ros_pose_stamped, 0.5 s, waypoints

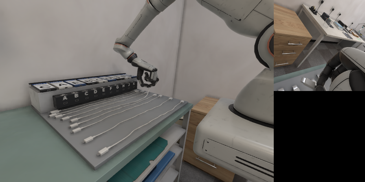R 571 -188 58, -12 -7 -99, -79 -60 14, 0, tips 24 60 154, 27 77 156, 9 64 89, -14 61 79, -31 60 72. Base. Camera 123 465 254, 62 -74 -27, -76 -65 5
pose: {position: {x: 0.5714, y: -0.1881, z: 0.0575}, orientation: {x: 0.892, y: -0.446, z: -0.040, w: 0.059}}
gripper: {position: 0.0000}
thumb: {thumb_x: 0.0245, thumb_y: 0.0596, thumb_z: 0.1542}
index: {index_x: 0.0271, index_y: 0.0767, index_z: 0.1557}
middle: {middle_x: 0.0093, middle_y: 0.0635, middle_z: 0.0891}
ring: {ring_x: -0.0142, ring_y: 0.0612, ring_z: 0.0794}
little: {little_x: -0.0312, little_y: 0.0597, little_z: 0.0720}
base: {forward: 0.0000, left: 0.0000, turn_left: 0.000}

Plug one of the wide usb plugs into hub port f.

pose: {position: {x: 0.5723, y: -0.0930, z: 0.0559}, orientation: {x: 0.957, y: -0.279, z: -0.034, w: 0.073}}
thumb: {thumb_x: 0.0274, thumb_y: 0.0778, thumb_z: 0.1433}
index: {index_x: 0.0301, index_y: 0.0597, index_z: 0.1458}
middle: {middle_x: 0.0092, middle_y: 0.0636, middle_z: 0.0890}
ring: {ring_x: -0.0142, ring_y: 0.0617, ring_z: 0.0794}
little: {little_x: -0.0303, little_y: 0.0588, little_z: 0.0723}
base: {forward: -0.0008, left: 0.0000, turn_left: 0.000}
